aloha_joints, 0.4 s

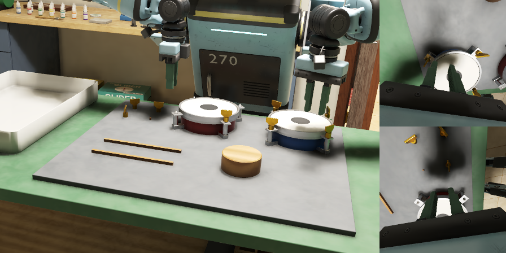R joints 147 42 -104 131 -73 80 -6, 368 -150 113, 0 0 -100, -100 -3 0, 25. L joints 152 50 -114 112 -71 83 38, 470 245 127, -1 0 -100, -33 -94 0, 24. Torso joints 359. Base. Camera 1582 205 489, -90 -22 -37, -25 97 5
[2.647, 0.866, -1.997, 1.957, -1.241, 1.452, 0.655, 0.22, 2.568, 0.725, -1.819, 2.290, -1.266, 1.402, -0.106, 0.23, 0.359, 0.000, 0.000, 0.000]

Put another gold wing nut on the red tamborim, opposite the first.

[2.647, 0.866, -1.997, 1.957, -1.242, 1.452, 0.655, 0.22, 2.516, 0.877, -1.922, 2.430, -1.413, 1.361, -0.084, 0.23, 0.359, 0.000, 0.000, 0.000]
